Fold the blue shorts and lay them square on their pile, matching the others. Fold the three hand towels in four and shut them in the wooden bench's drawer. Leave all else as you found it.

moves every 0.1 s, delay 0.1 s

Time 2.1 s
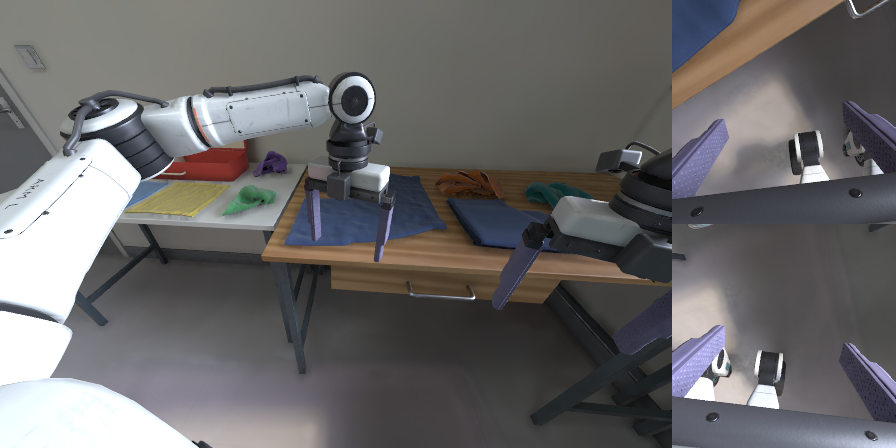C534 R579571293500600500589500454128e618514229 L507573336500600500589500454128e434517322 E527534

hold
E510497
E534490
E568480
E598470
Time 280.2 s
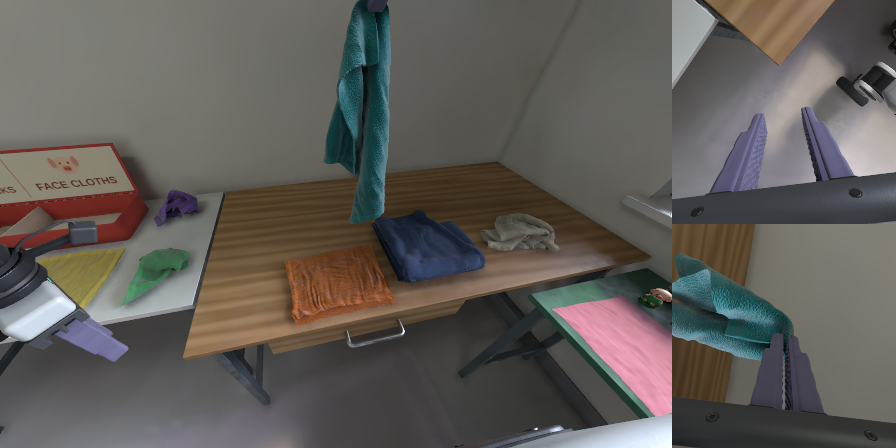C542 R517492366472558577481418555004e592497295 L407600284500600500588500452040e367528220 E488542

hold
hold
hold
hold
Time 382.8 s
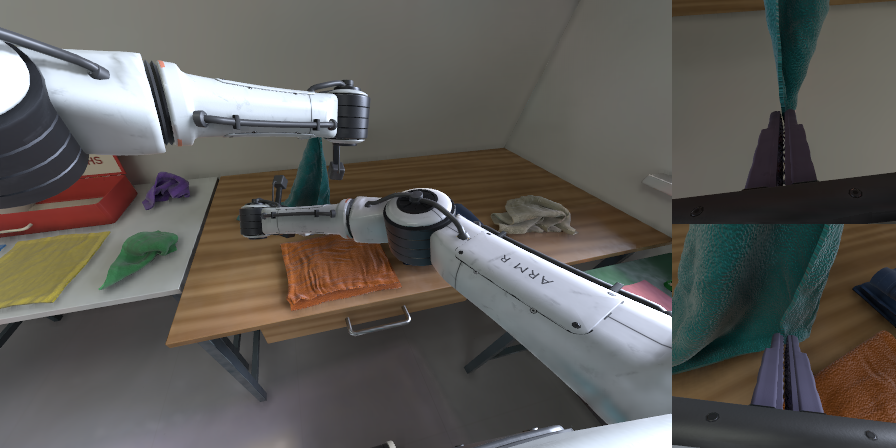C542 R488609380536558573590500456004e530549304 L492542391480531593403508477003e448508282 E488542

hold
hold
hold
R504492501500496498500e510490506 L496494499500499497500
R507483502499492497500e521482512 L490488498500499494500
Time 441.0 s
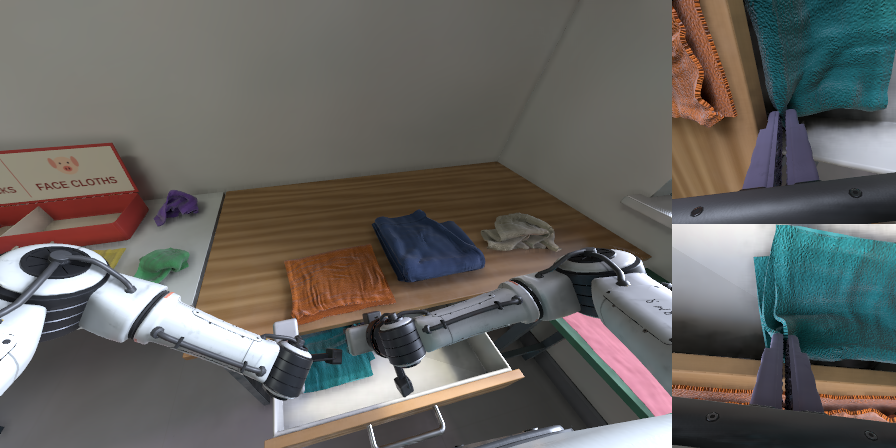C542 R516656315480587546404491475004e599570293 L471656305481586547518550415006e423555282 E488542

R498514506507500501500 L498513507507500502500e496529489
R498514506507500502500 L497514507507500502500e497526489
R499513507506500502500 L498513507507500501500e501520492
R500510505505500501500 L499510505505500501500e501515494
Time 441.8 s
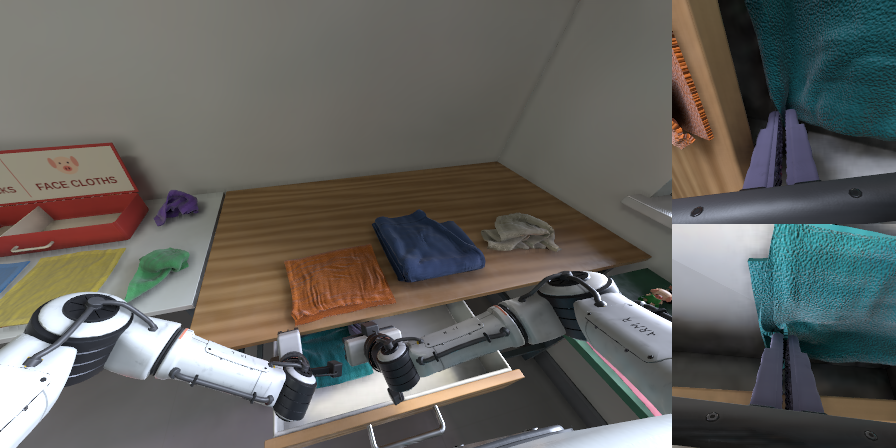C542 R515664319478578558404492474004e596577290 L470665310479579558517561423006e423569276 E488542

hold
R500500500
hold
R500500501
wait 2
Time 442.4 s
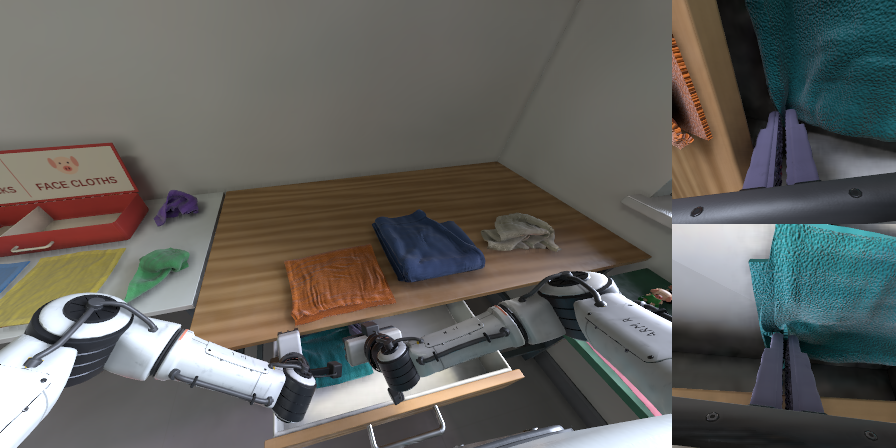C542 R515664319478578558404492474004e596577290 L470664310479578558517562423006e423569276 E488542

hold
R500503501501499500500 L500502501501500500500e499505497
R500506501502499501500 L500505502502500501500e499510494
R500508502503500501500 L499508502503500501500e500513493
R500509502503500501500 L500509502503500501500e501513493
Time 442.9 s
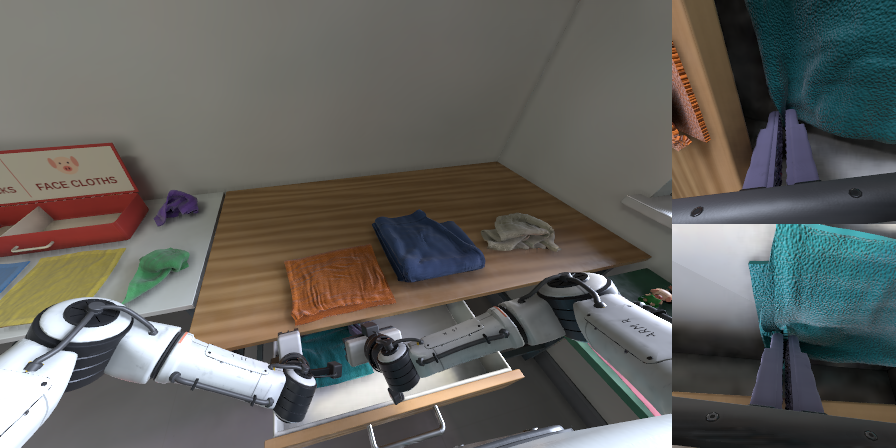C542 R515666320476577559404492473004e596578290 L470666310478577560516563424006e423573274 E488542

R500508502 L499508502503500501500
R500507502502499500500 L499506502
L499506501
R501505501 L499505500500500500500
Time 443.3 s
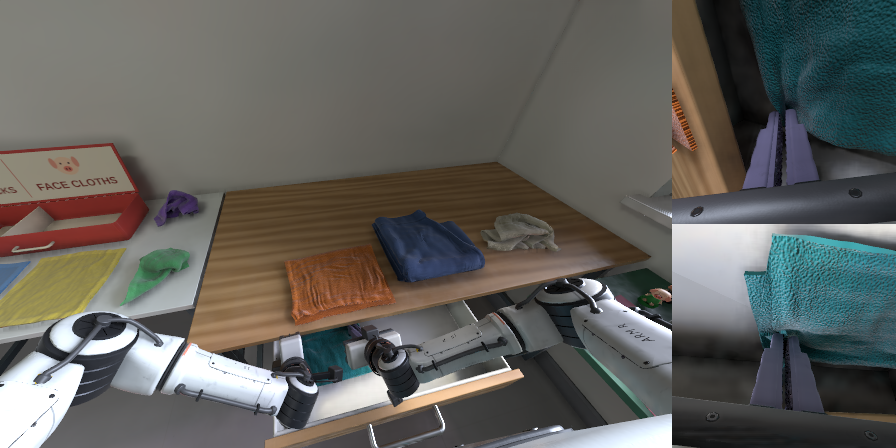C541 R514668321475574562404491472004e595580289 L470668311478575562516566427006e423575273 E488542

hold
hold
R501505501499501499510 L499505501499500500510
R501505501499501499509 L499505501499500500507
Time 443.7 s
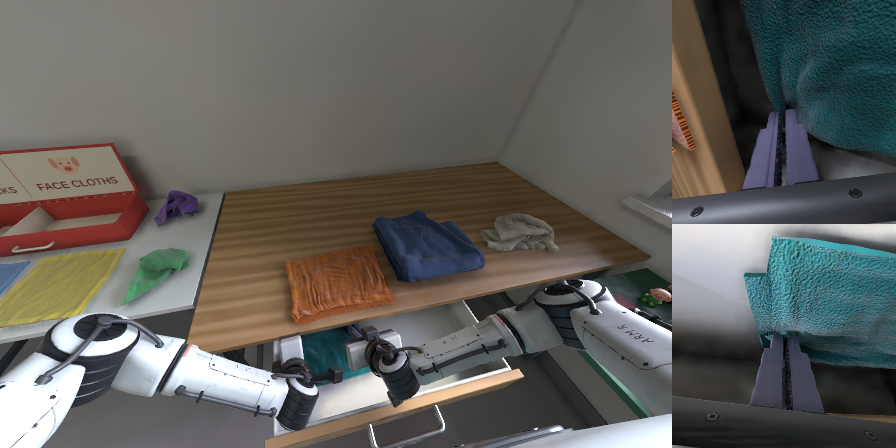C541 R514668321475574562404491472004e595580289 L470668311478574563516567427006e423576273 E488542

hold
hold
R500504500
L499505499
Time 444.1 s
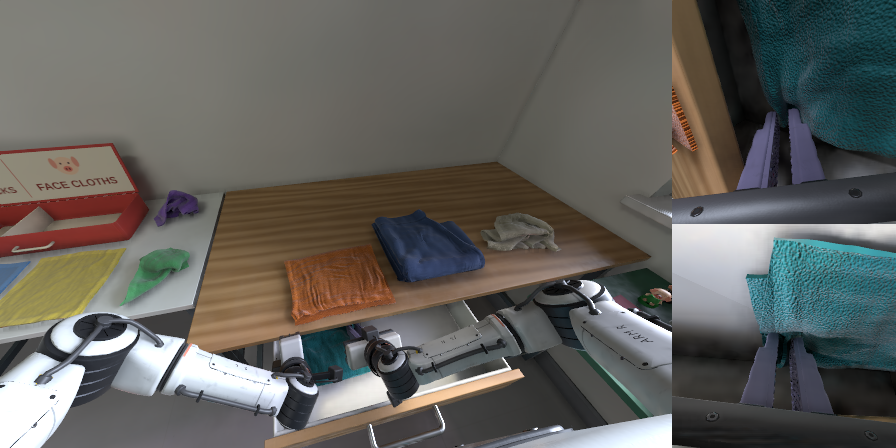C541 R515668321476574562404492473013e595580289 L470668312478574563516567427012e423575273 E488542

hold
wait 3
R501500496498500499500 L499501495497500500500
R502494491497500499500 L500496490496500500500
R503488486495500499500 L502490485495500499500
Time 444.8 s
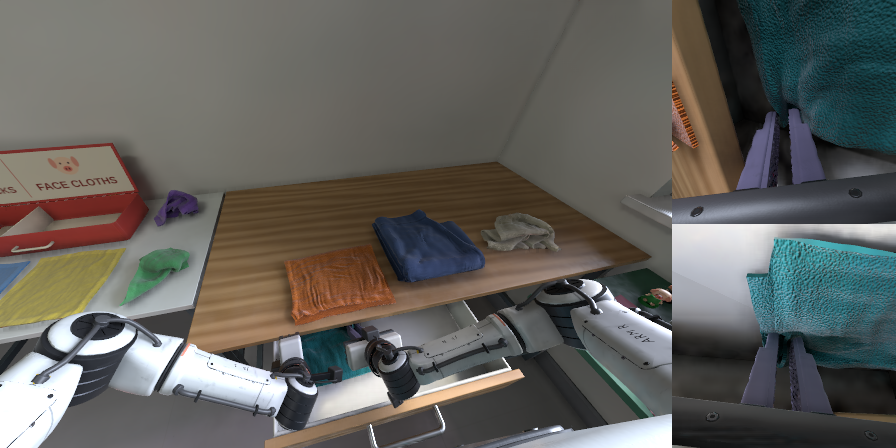C542 R515667319476576561404492473013e596579289 L470667309478576561516565426012e422575273 E488542

R503482483494499498500 L503483481493500499500
R503479483493500498500 L504480481492500499500
R503480482491500498500 L504480483490500498500
R504480483489500498500 L504480483489500498500
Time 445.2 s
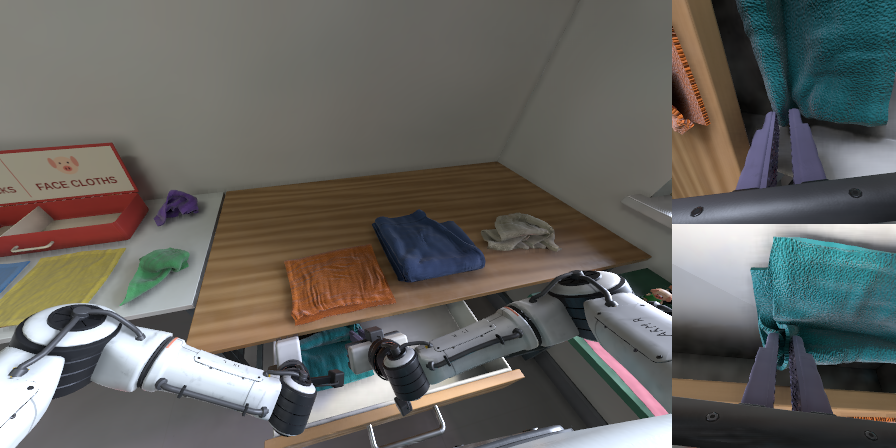C542 R517658311478582552404491473013e599574290 L472659301480583552517555418013e418570274 E488542

R503478484489500498500 L503479484489500498500e492482505
R503478486489500497500 L503478485490500498500
R503477487490500497500 L503477487490500498500
R502476490491500498500 L503476490490500498500
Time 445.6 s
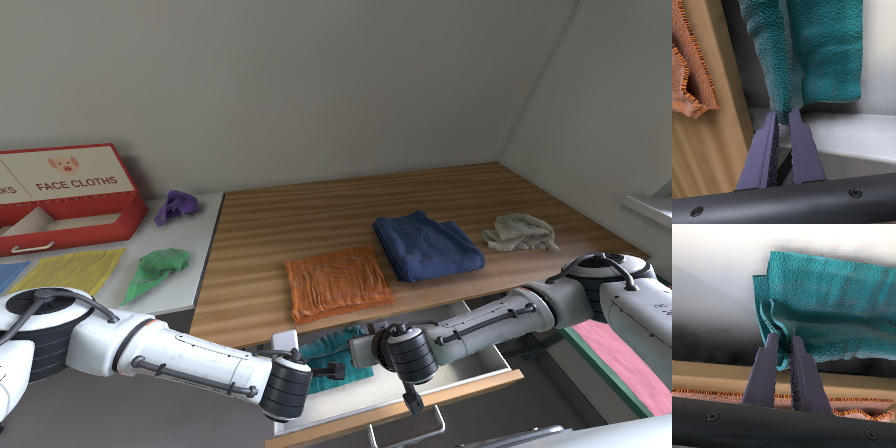C542 R518649305481590538404491475013e602567293 L473649295483591538519541411013e414563276 E488542

R502475492491500498500 L502475492491500498500
R501475494492500498500 L501474494492500499500
R501475494492500498500 L501474495492500499500
R501474495492500498500 L501474495492500498500
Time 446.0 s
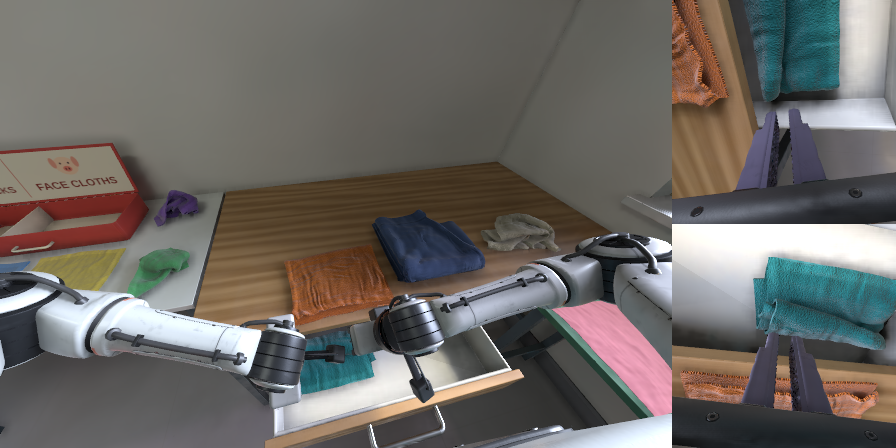C542 R519638302484595527403490476013e603560296 L474638292485595526519529406013e411556277 E488542

R501475496492500498500 L501476495493500498500
R501480496494500499500 L501481496494500499500
R500487496496500499500e500490504 L500486498496499500500
R500494498e499493503 L500493499498499500500e500492503
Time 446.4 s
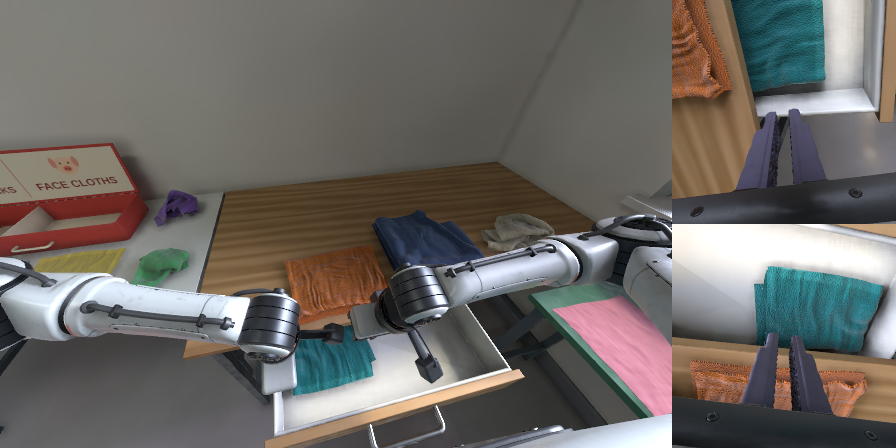C542 R519629300485597518403490477013e603554298 L474629290487598518520520404013e409551277 E488542

R500498500499500500500 Le500496501
hold
hold
hold
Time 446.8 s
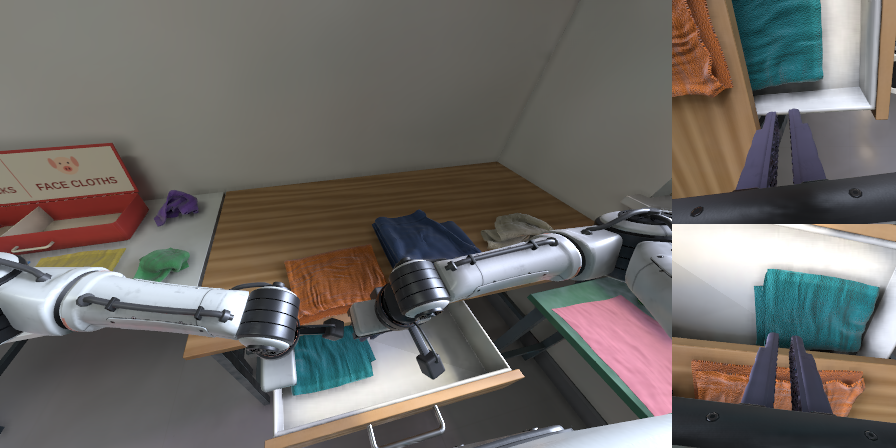C542 R519628300485597517403489477013e603553298 L474628290487598517520520404013e409550277 E488542

hold
L500501500
hold
L500501500
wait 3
R500503499500505500500 L501503499
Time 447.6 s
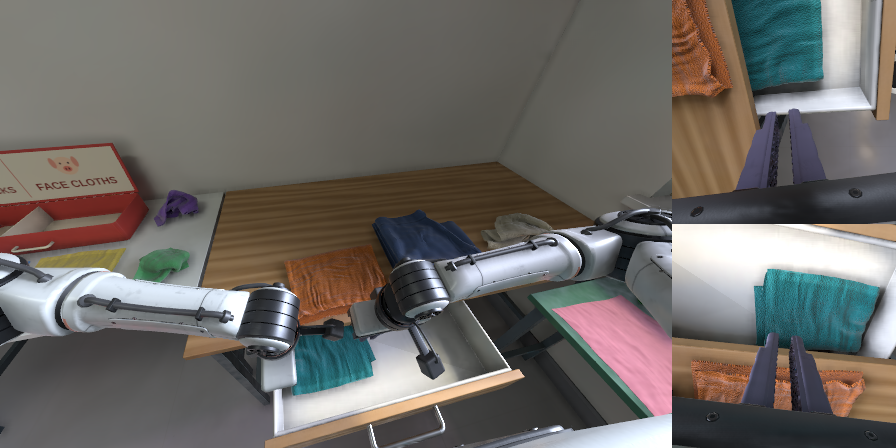C542 R519628300485597517403489477013e603553298 L474629290487598517520520404013e409551277 E488542

R501507499499510500503 L502506499500500499503
R502510498498514501500 L503510498
R502512498498517502505 L503512498499500499505
R502513497498518502500 L504513497499501499500
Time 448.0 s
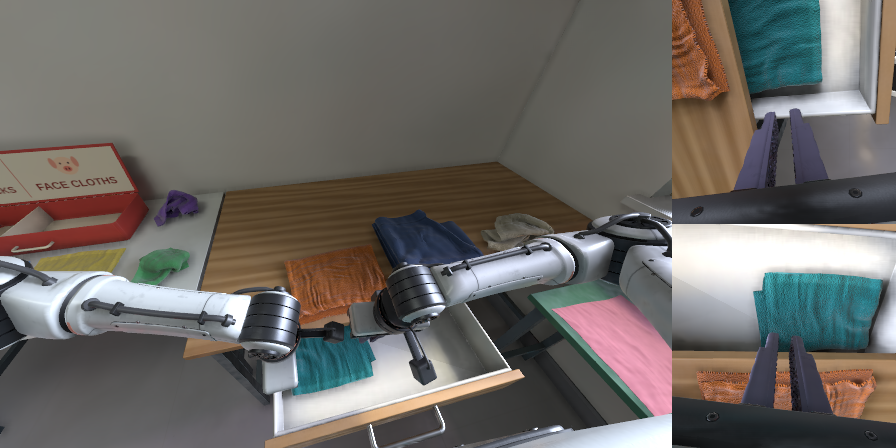C542 R520632299487598517401488497019e602557297 L475633289488598516521519404018e409553277 E488542

R502513497498518502500 L504512498499501498500
R502513497498519501500 L504512498
R502513497498519501503 L503513497500500499504
R501513497498519502500 L504513497500500499500
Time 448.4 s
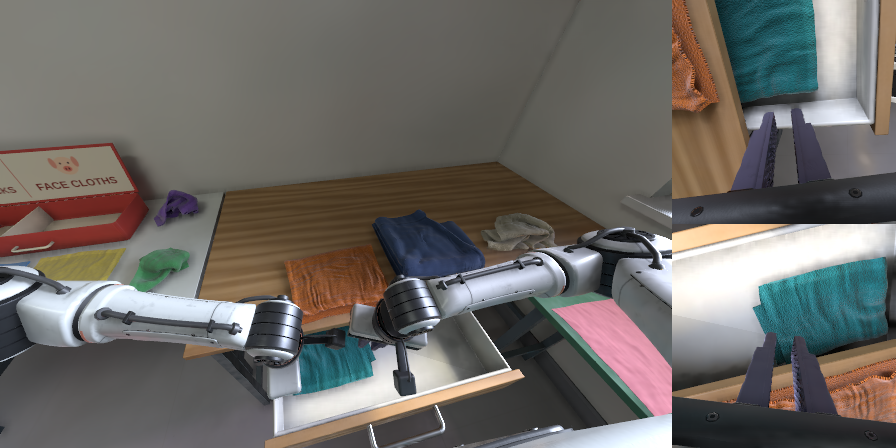C542 R520637298490598518403486522021e601562296 L477637288490598516520517404022e410557276 E488542

R501513497498519502500 L504512498499500498500
R502513497498518501500 L504513497
R502513497498518501504 L504513497500500499504
R502513497498519502500 L504513497500500499500
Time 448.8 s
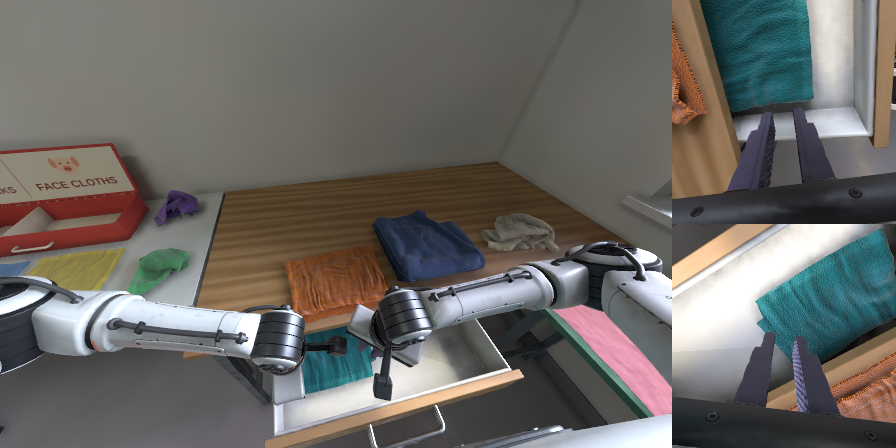C542 R521643297493598517414485548025e600567294 L478643287492599515520516403026e411560275 E488542

R502513497498519502500 L504512498499500498500
R502513497498518502500 L504512498
R502513496498518501504 L503513497499500499504
R502513496498518501500 L503513497
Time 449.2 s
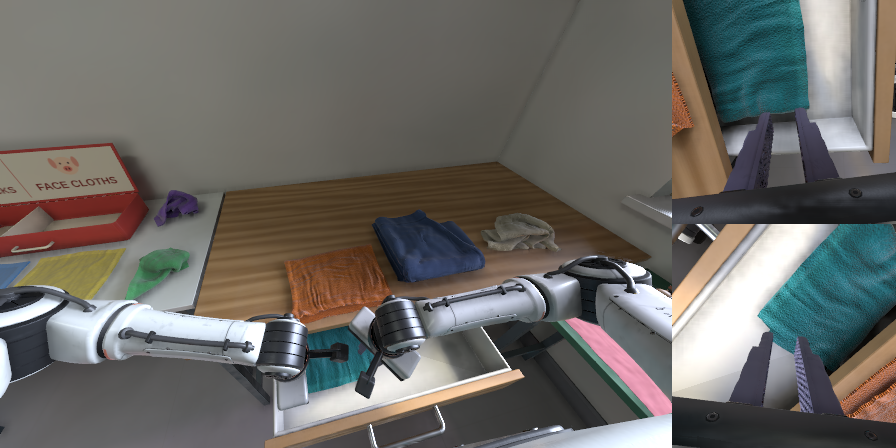C542 R522649295494599516431485571029e600572291 L480649286494599514521515403030e412564274 E488542

R501512497498519502500 L504512498500501498500
R501513497498519502500 L504512498
R501513496498518502504 L503513498499500499504
R502513496498518502500 L504513497499500499500e503504500
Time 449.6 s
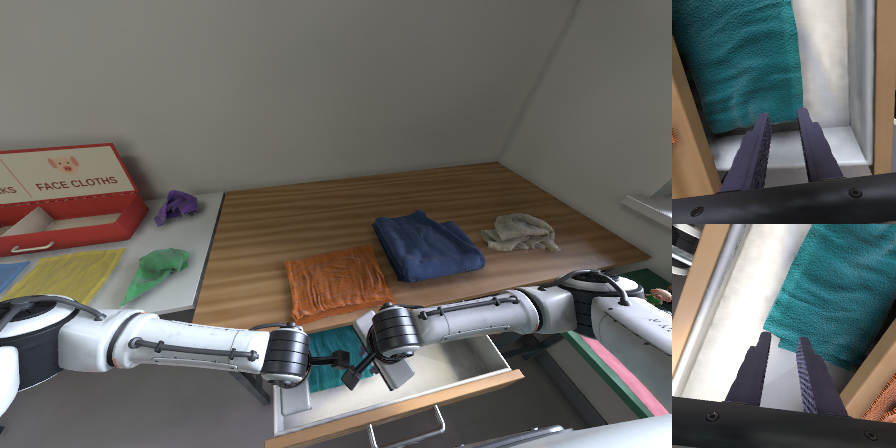C542 R522654294496599514454486588033e599577288 L482654285496599513520514403034e413567273 E488542

R502512497498518502500 L504512497499500498500
R501510498499514501500e498505497 L503509499
R500507498499510500500 L502506499
R500503499 L502503499
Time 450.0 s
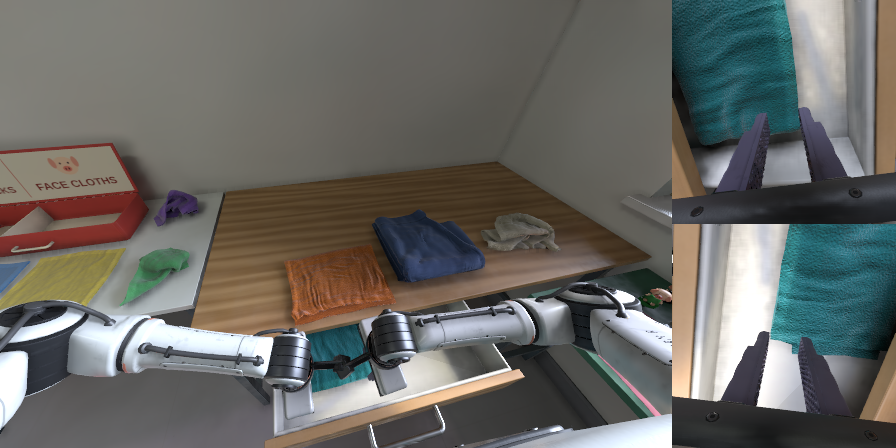C542 R523659292498599512477488596033e599580286 L483659284497599512521512403034e413568273 E488542

hold
R501500500500500500500
hold
R500501500 L499501500
R499504500 L499504500
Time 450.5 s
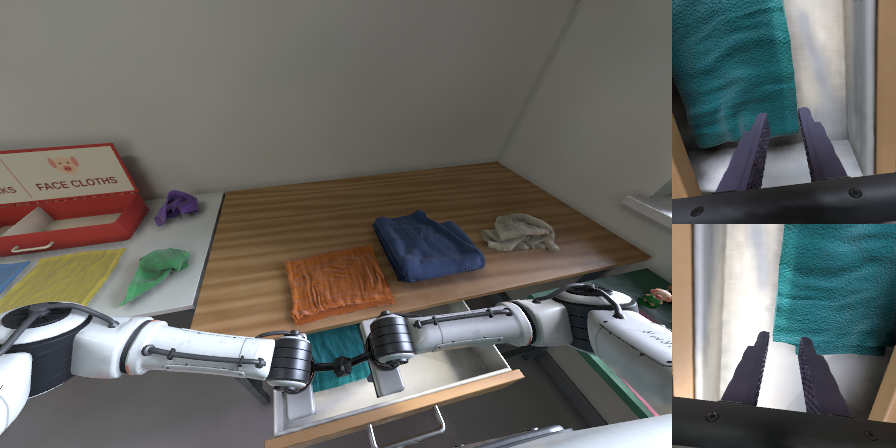C542 R523660292498599512480488597033e599580286 L483659284498599512521512403034e414569273 E488542

R499508500500500500503 L500508500
R498512500 L500513499
R498515500500500501504 L500516499500500500503
R498516500 L500517499
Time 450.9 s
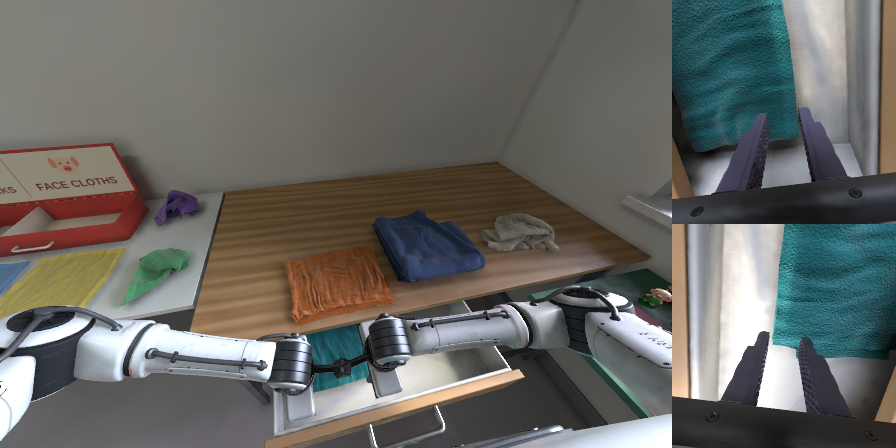C542 R522664292498599512480488597037e598582285 L483664284497599512521512403034e414571272 E488542

R498516500 L500516499
R498513500 L500513499
R498508500 L500509499
R499504500 L500504500
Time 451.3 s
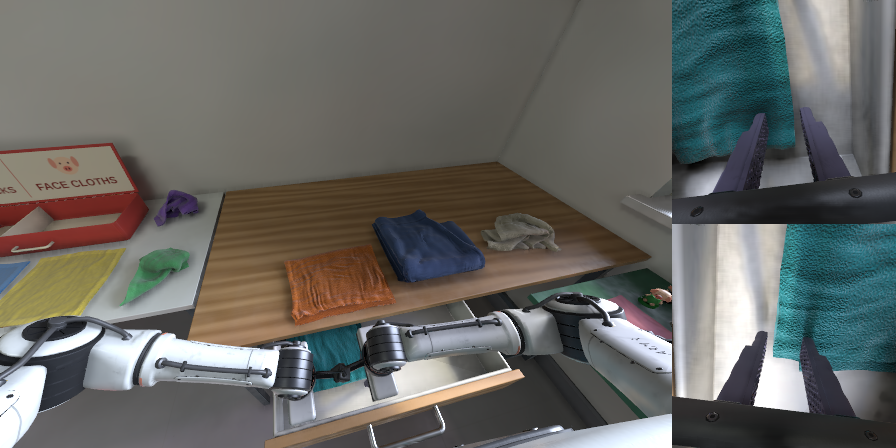C542 R522670292497599512480488597037e596584284 L483670283497599512521512403037e416574271 E488542

hold
hold
hold
R500500502500500500494 L500501501500500500494
R499500503500500500488 L500501503500500500489
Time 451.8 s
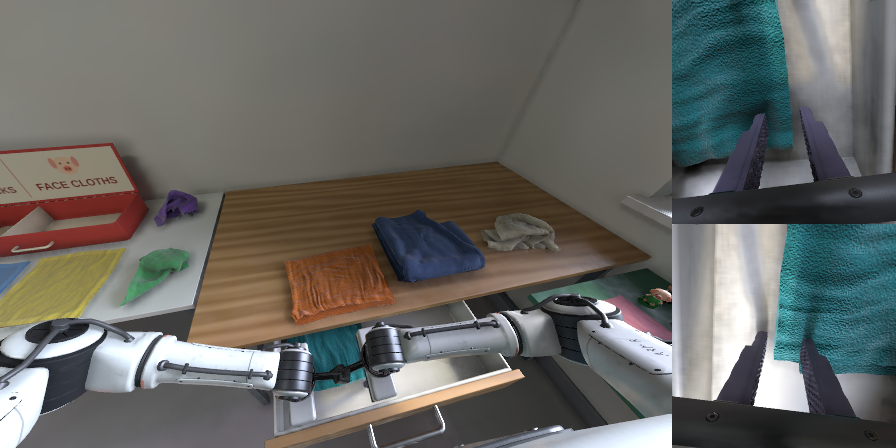C541 R522671292497599512480488597037e596584284 L483670284497599512521513403036e416574271 E488542

R499500504 L499501504
R499500504500500500482 L499500504500500500483
R499500503 L499501503
R499500504500500500494 L499501503499500500493
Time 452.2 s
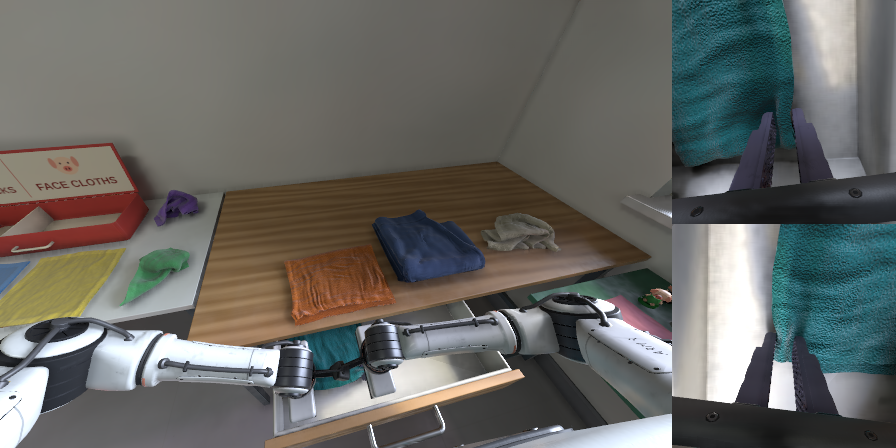C541 R521670294497599512480488597019e596584285 L483670285497599512521513403020e416574271 E488542

R499500504 L499501504
R499501504500500500495 L499501504500500500495
R499501504 L499501504
R500500503 L499502504
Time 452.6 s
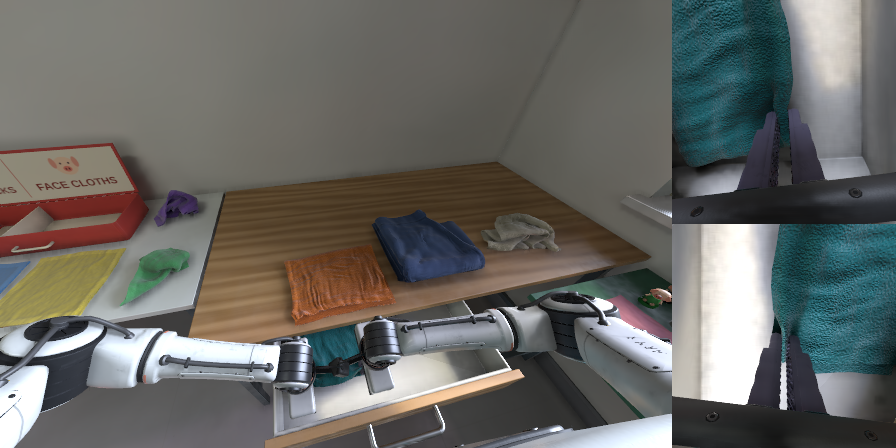C541 R521671296497599512480488597007e595584285 L483670286497599512521512403011e416574271 E488542

R500500502
L499501502
R500501500500500500495 L499501501500500500494
L499502501500500500494
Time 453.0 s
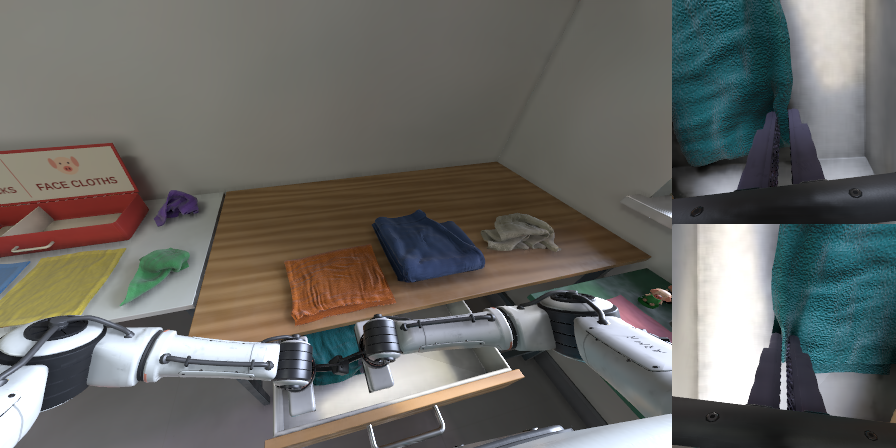C541 R521670296497599512480488597004e595584285 L483670287497599512521512403010e416573271 E488542

L499502500500500500495
L499502500500500500495
L499502500500500500495
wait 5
R500496500 L499498500
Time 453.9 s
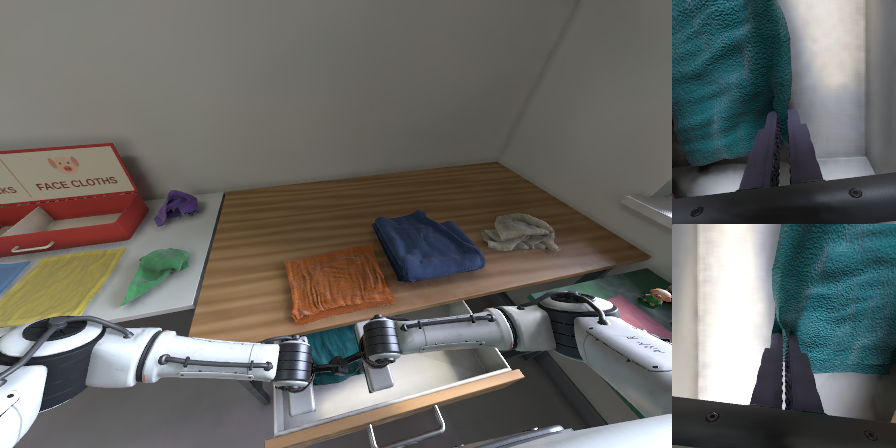C541 R521670296497599512480487597004e595584285 L483670287498599513520513403009e415573271 E488542

R500492500 L499493500
R500488501 L499489500
R500485501 L500486501
R499484501 L500484501
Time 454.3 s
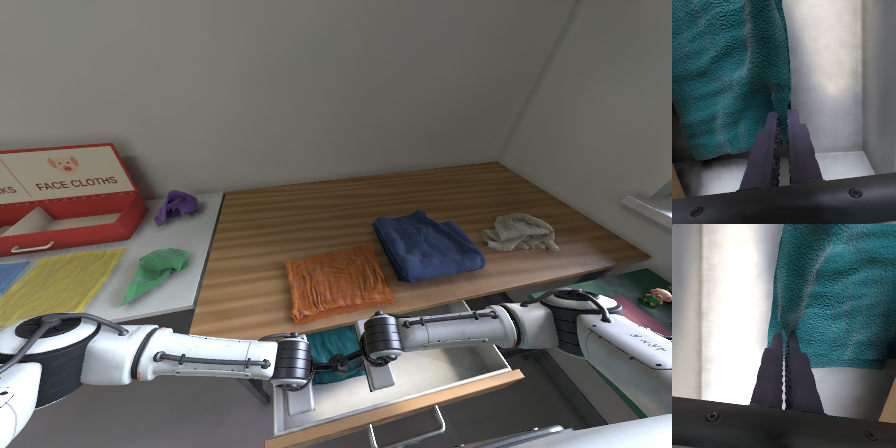C542 R521666296497599512480488597004e596582286 L482666287498599512520513403009e414571272 E488542

R500485501 L500485500
R500491500 L500491499
hold
hold
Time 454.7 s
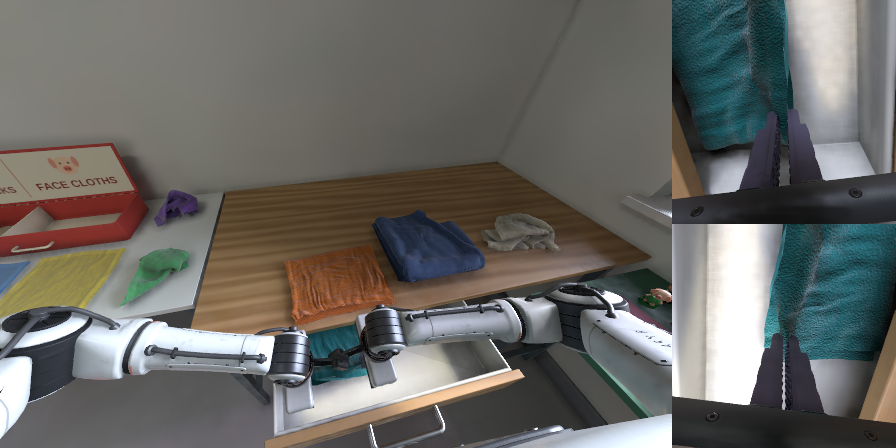C542 R521661296497599512480488597004e597581287 L482662287498599512521513403009e413570272 E488542

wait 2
R500499500500500500518
R500498500500500500526
R500494500
R500491500
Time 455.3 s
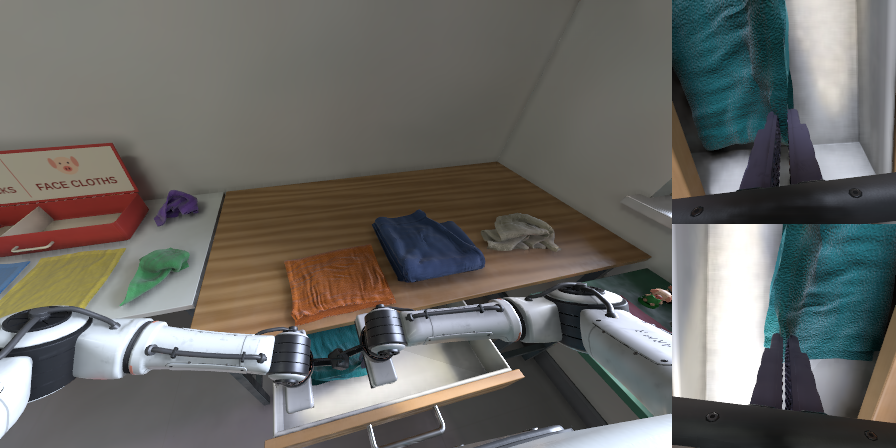C542 R521660296497599512480488597011e597580287 L482662287498599512520513403009e413570272 E488542

R500493500
hold
hold
hold
